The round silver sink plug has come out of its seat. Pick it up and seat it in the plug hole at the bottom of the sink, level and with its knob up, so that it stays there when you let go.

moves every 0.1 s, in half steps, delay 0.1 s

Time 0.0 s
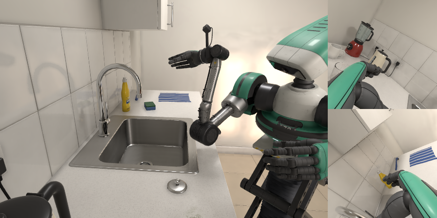C520 R504529489404529502503502600096t515488623i521606624m504606625r487607622l472604602e539598450 L564565362420524555560521578096t515512623i521394624m504394625r487393622l472396602e661631371

hold
Rm500498500
Ri498500500m500481499r500489501l500498501
Ri496500500m500456485r500458494l502476507
Ri495500500m502444462r502436467l506446496
Rm502458456r503448447l507438468
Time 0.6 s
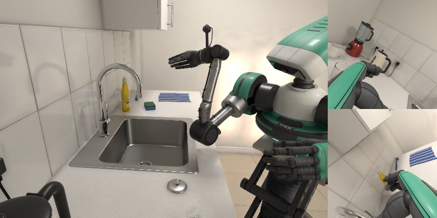C520 R504529489404529502503502600087t515488623i518605624m504573618r487578620l473590608e539598450 L564565362420524555560521578096t515512623i521394624m504394625r487393622l472396602e661631371

Ri498500500m502482468r502476456l504462454
Rm501496486l502488462
Rm500499494l500500484
Ri500499500m500500496r500501495l501500494
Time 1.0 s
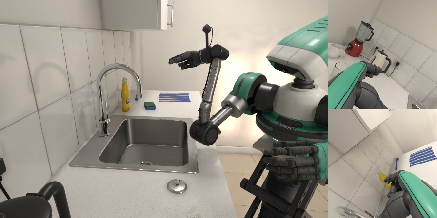C520 R504529489404529502503502600072t515488623i516605624m506544578r490540571l478539563e539598450 L564565362420524555560521578096t515512623i521394624m504394625r487393622l472396602e661631371

R494490487501504504500t500506501i499494501m500500497
R484474469503510510500t500511501i499489501
R474460452503514519500t500512501i500485501r500500499
R466452439505512523500t500513500i500486500
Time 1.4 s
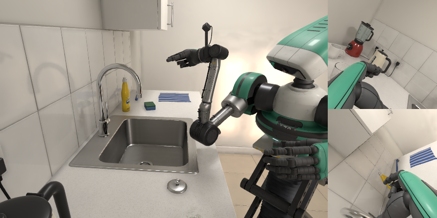C520 R502525485403524507508502600059t515496624i515596625m506544575r490541566l479539559e539598450 L564565362420524555559521578096t515512623i521394624m504394625r487393622l472396602e661631371

R461448432508510527500t500513500i500487500
R458446427512508532500t500513500i500488500e490496511
R454446425513502534500t500513500i500494500e483496522
R452450427515498534500t500505500i500495500e473490537
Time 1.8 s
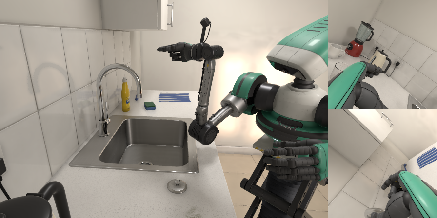C520 R493513470401502516516497599036t515511624i515580625m506544575r490540566l479539559e538597451 L564565362420524555559521578096t515512623i521394624m504394625r487393622l472396602e661631371

R450454428517494535500t500503500i500497500e475492537
R447460430518490533500t500502500i500497500e484494528
R447466430518488531500t500499500i500499500e494500511
R449470432520486531500t500506499i500493499m500500499r500500499e496502512
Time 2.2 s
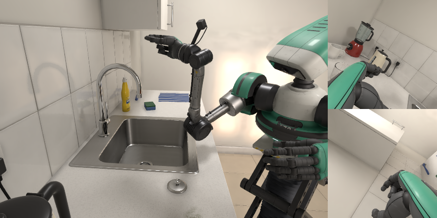C520 R482503454403476511513489598029t515516624i515576625m506544575r490540566l479539559e533595457 L564565362420524555559521578096t515512623i521394624m504394625r487393622l472396602e661631371

R449476434522484529500t500502500i500499500
R450480440522482527500t500506500i500495500
R451488445523480525500t500499501i500503501m500500501
R453494449523478525500t500499500i500502500
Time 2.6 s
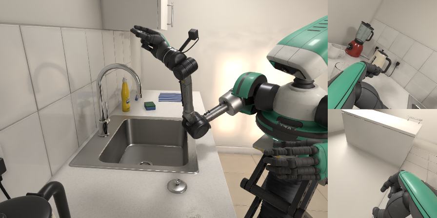C520 R471497439410456495506476597023t515520624i515573625m506544574r490540566l479539559e531595460 L564565362420524555559521578096t515512623i521394624m504394625r487393622l472396602e661631372

R456502453523476523500
R460506456523476521500
R463510460524476519500e485500548
R467516465524476517500e487500553
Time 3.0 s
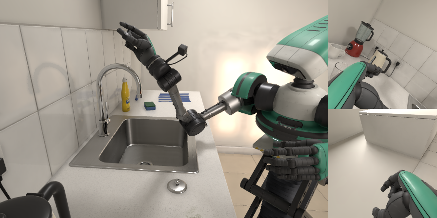C520 R462497428422444472496460592026t515519624i515575625m506544575r490540566l479539559e529595468 L564565362420524555559521578096t515512623i521394624m504394625r487393622l472396602e661631372

R470522470524474516500e490502553
R476524472524472514500e492502553
R483530475525472510500e494502556
R487536478525474508500
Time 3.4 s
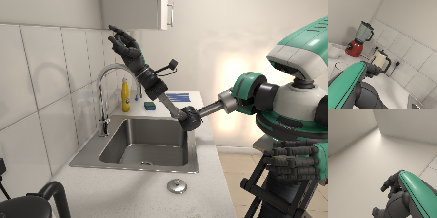C520 R456503420436444448484444581026t515518624i515575625m506544575r490540566l479539559e526595479 L564565362420524555559521578096t515512623i521394624m504394625r487393622l472396602e661631371

R493540481525472506500
R498546484526472504500
R506552485526472502500
R510556485524472499500
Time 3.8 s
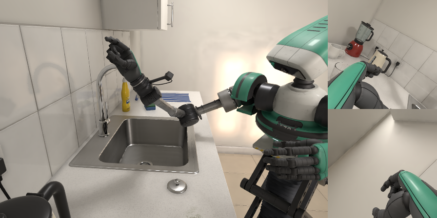C520 R456513415451454426471429564026t515518624i515575625m506544575r490540566l479539559e526595491 L564565362420524555560521578096t515512623i521394624m504394625r487393622l472396602e661631371

R512558486525472495500
R516558486525472495500
R518560484525472493500
R520562485527472494500e506470559
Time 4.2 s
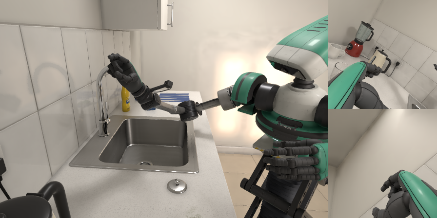C520 R460526411467470410457420542026t515518624i515575625m506544575r490540566l479539559e528595504 L564565362420524555560521578096t515512623i521394624m504394625r487393622l472396602e661631371

R523562483527472494500e504462555
R523560483527474492500
R523560483528476490500
R525560481530478488500
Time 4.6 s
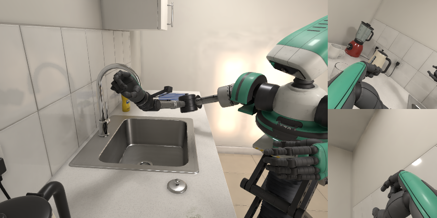C520 R465541407485491402446417516026t515518624i515575625m506544575r490540566l479539559e529588515 L564565362420524555560521578096t515512623i521394624m504394625r487393622l472396602e661631371

R527558480530478488500
R527558480530480486500
R529558480532486484500
R531556478532490484500
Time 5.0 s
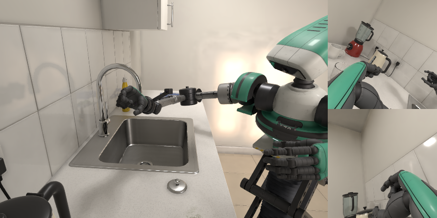C520 R471556403499514401437423490026t515518624i515575625m506544575r490540566l479539559e529580522 L564565362420524555559521578096t515512623i521394624m504394625r487393622l472396602e661631371

R533554478533494482500
R535552479533498482500
R537552481533500480500
R539550481533502480500
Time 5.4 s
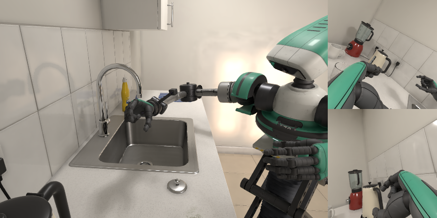C520 R478569398506537407429437470026t515518624i515575625m506544575r490540566l479539559e530575524 L564565362420524555559521578096t515512623i521394624m504394625r487393622l472396602e661631371

R542548486531504480500
R546550490531504478500
R545548494531504478500
R547546499531504478500
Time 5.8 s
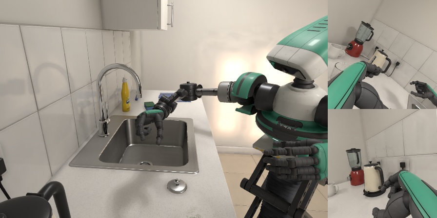C520 R487580396511556418419457460026t515518624i515575625m506544575r490540566l479539559e530574525 L564565362420524555559521578096t515512623i521394624m504394625r487393622l472396602e661631371

R546546502531504478500
R546546506531504478500
R547546509529504480500
R545542510527504480500
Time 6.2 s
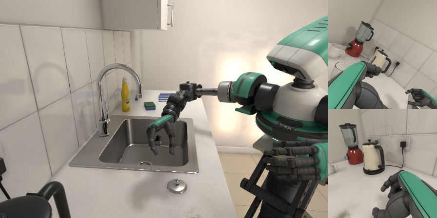C520 R498591398519571432412481456026t515518624i515575625m506544575r490540566l479539559e529574524 L564565362420524555559521578096t515512623i521394624m504394625r487393622l472396602e661631371

R541538512525502483500
R539536512520500487500
R527526508514500490500
R514512504
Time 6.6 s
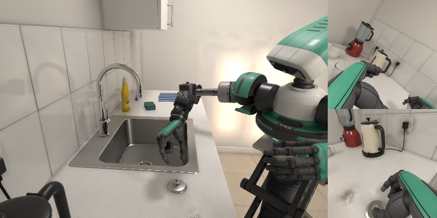C520 R507600401527578444410499456026t515518624i515575625m506544575r490540566l479539559e529574523 L564565362420524555559521578096t515512623i521394624m504394625r487393622l472396602e661631371

hold
hold
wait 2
R497518494t500503500i500497500
R494538485t500504500m500500499
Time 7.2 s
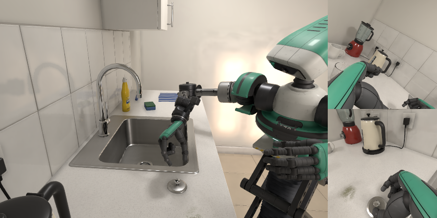C520 R508601401528579445410500456026t515518624i515575625m506544575r490540566l479539559e529574523 L564565362420524555559521578096t515512623i521394624m504394625r487393622l472396602e661631371

R495550481498502500500t501514498i501487498m500500497r500500498l500501499
R499550482498502502500t500501500i500499500m500500499r500500501l500500501
R500546486t501509498i501491498m500500499r500500499l500500499
R501538490t499495501i499504501m500500502r500500501l500500501
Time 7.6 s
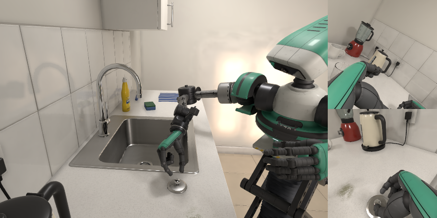C520 R507610398527579444410500456013t516527623i516567624m506544573r490540565l479539559e528578520 L564565362420524555559521578096t515512623i521394624m504394625r487393622l472396602e661631371

R503528494i499503501e499504494
R503518494
R500508498
R502504500
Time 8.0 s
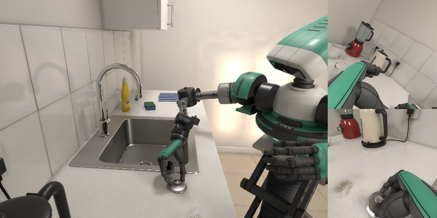C520 R507617396526579444410499456019t515523624i515571625m506544574r490540566l478539560e528580518 L564565362420524555559521578096t515512623i521394624m504394625r487393622l472396602e661631372

hold
hold
Rt500503500i500497500
Rt500509500i500491500
Rt500508500
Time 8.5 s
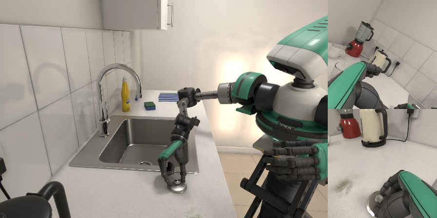C520 R507617396527579444410499456019t515523624i515571626m506544574r490540566l478539560e528580518 L564565362420524555559521578096t515512623i521394624m504394625r487393622l472396602e661631372

Rt501506499i501494499m500500499r500500499l501500499
Rt501512497i502489497m500500497r500500497l501500497
Rt502517494i503484494
R500498500m500500497r500500497
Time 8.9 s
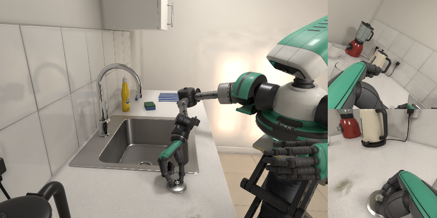C520 R507617396527579444410499456008t515531624i516563625m506544573r490540565l479539558e528580518 L564565362420524555559521578096t515512623i521394624m504394625r487393622l472396602e661631372

R500490500i502485495m500500497r500500497l501500498
R500478500t501515496m500500497l501500498
R500462502m500500497r500500497l500500498
R502452502m500500497r500500497l500500498
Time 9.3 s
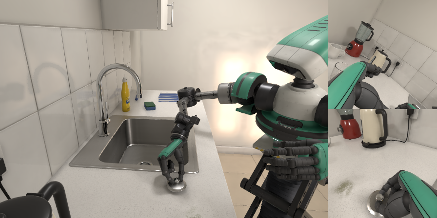C520 R507615396526579444410499456006t516532624i516562625m506544569r490540561l479539555e528580518 L564565362420524555559521578096t515512623i521394624m504394625r487393622l472396602e661631372

R502464500
Rt501515495m500500497r500501497l500501498
hold
Rm500500497l500501498
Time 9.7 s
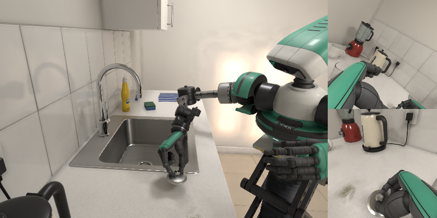C520 R507609396526579444410499456006t515532624i516562625m507544566r490540558l479540553e527578518 L564565362420524555559521578096t515512623i521394624m504394625r487393622l472396602e661631372

R497498504
R490498527500504500500m500501498r500501499l500501499
R480496554500510500500
R471492579500514500500
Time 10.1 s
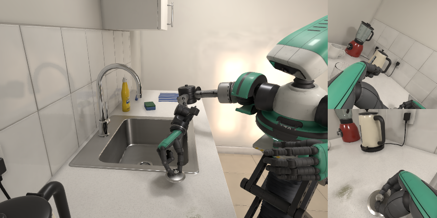C520 R506609400525579444409499458006t515532624i516562625m507545563r490541556l478541551e528577520 L564565362420524555560520578096t515512623i521394624m504394625r487393622l472396602e661631372

R465492594500514500500r499502499
R462492600500516498500
R460490599500516498500
R460492597500516500500
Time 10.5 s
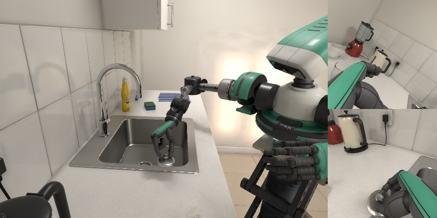C520 R497607420519578441405500470006t515532624i516562625m507545563r490543556l478541551e537568535 L564565362420524555560521578096t515512623i521394624m504394625r487393622l472396602e661631372

R460496599502518500500
R462504600502518500500e557462542
R462512598500520500500e554468534
R463526594500522500500
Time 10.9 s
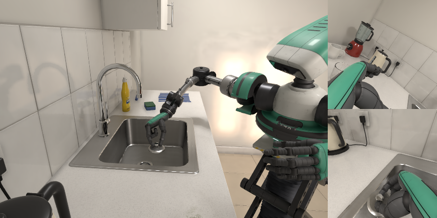C520 R488607441510579439402499483006t515532624i516562625m507545563r490543556l478541551e549557546 L564565362420524555560521578096t515512623i521394624m504394625r487393622l472396602e661631372

R465544588500524498500
R466558580500524498500
R472572573502526500500
R475578565500528500500
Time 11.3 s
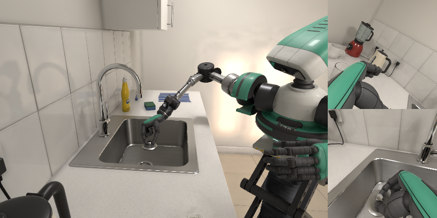C520 R480617460500579438400500501006t515532624i516562625m507545563r490543556l478541551e557552550 L564565362420524555559521578096t515512623i521394624m504394625r487393622l472396602e661631371

R477582561500528500500
R477584559500524500500
R476582557500518500500
R478578553502510500500
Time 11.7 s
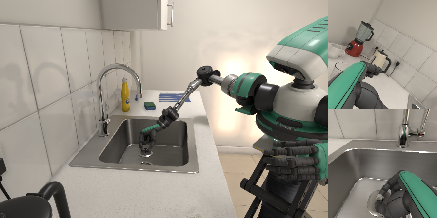C520 R475635474489579439402501519006t515532624i516562625m507545563r490543556l478541551e557557551 L564565362420524555560521578096t515512623i521394624m504394625r487393622l472396602e661631371

R481570548
R485554538
R488538527
R494520515
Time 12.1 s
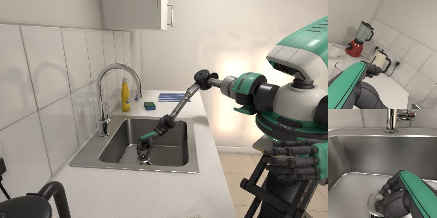C520 R471649483487579440402500522006t515532624i516562625m507545563r490543556l478541551e555563550 L564565362420525555559521578096t515512623i521394624m504394625r487393622l472396602e661631371

hold
hold
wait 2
R500500500
R504508501
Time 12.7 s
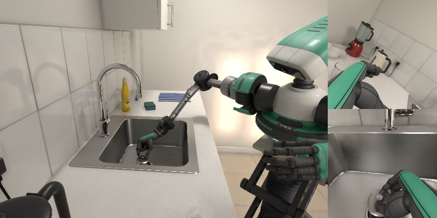C520 R470651484487579440402500522006t515532624i516562625m507545563r490543556l478541551e554564550 L564565362420524555559521578096t515512623i521394624m504394625r487393622l472396602e661631371

R510520503
R513528506500502502500
R512528504
R508524503
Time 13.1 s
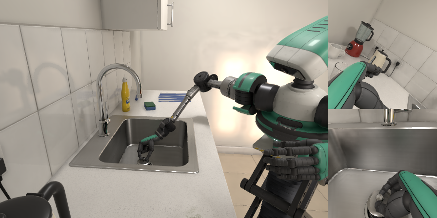C520 R472655485486579440403500523006t515532624i516562625m507545563r490543556l478541551e554566550 L564565362420524555560521578096t515512623i521394624m504394625r487393622l472396602e661631371

R504520503
R500514500
hold
hold
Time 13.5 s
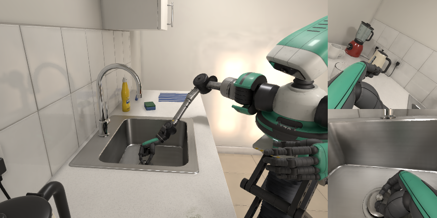C520 R473659485486579440403500523006t515532624i516562625m507545563r490543556l478541551e554569550 L564565362420524555559521578096t515512623i521394624m504394625r487393622l472396602e661631371

hold
R502502500
R502506500t501512497i501489497
Rt500504499i500496499
